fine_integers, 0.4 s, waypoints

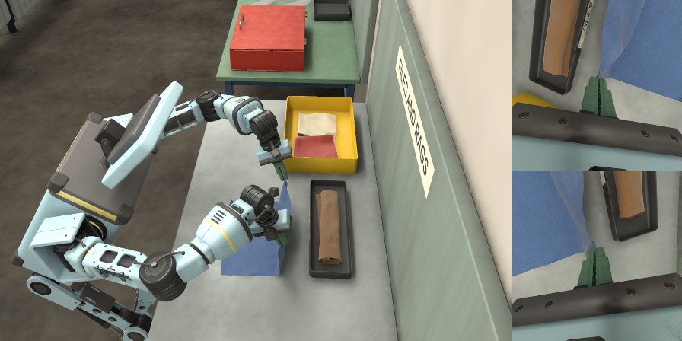R 661 -144 142, 32 17 -93, 95 -1 32, 2. L 650 147 138, 33 -15 -93, -94 -10 -31, 2. Base. Camera 706 -1136 1276, -9 75 -65, 100 9 -3
66101,-14388,14166,20957,21241,5297,184,65041,14739,13829,-21841,20291,-5277,165,0,0,0

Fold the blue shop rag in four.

63660,-14714,14450,20557,20944,5910,0,62551,14711,14079,-21574,19792,-5822,67,3,7,0
